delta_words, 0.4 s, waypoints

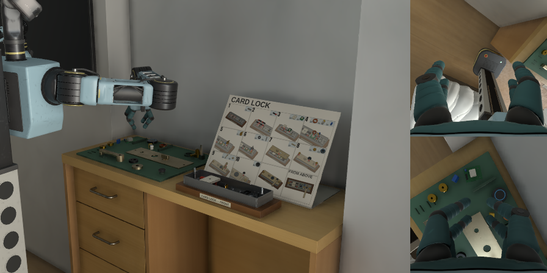R -263 504 1967, -13 92 36, 94 0 34, 26, tips 19 -21 131, 19 21 131, -19 21 131, -19 -21 131. L -727 356 2019, 0 100 0, 98 0 -18, 112, tips 19 66 131, 19 -66 131, -19 -66 131, -19 66 131. Base. Camera 613, 0 27 96, 100 0 0

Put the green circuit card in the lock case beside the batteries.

R left 64 down 32 away 104 tipaway 7 ccw 17 tipleft 3 open 1t500500500i500500500m500500500r500500500 L right 0 tipaway 0 B500500500
